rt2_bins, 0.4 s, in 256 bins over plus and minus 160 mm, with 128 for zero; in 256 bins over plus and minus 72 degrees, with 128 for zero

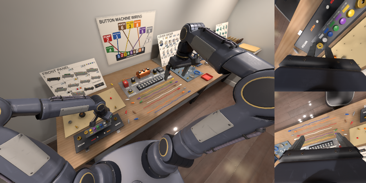R 381 -367 355, 0 0 -100, 0 100 0, 110. L 369 93 79, 0 0 -100, 66 76 0, 28. Base. Camera 46 -25 704, 62 -20 -75, -31 -95 0

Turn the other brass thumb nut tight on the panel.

0 128 128 128 128 128 128 0 128 128 128 128 128 128 254 128 128 128
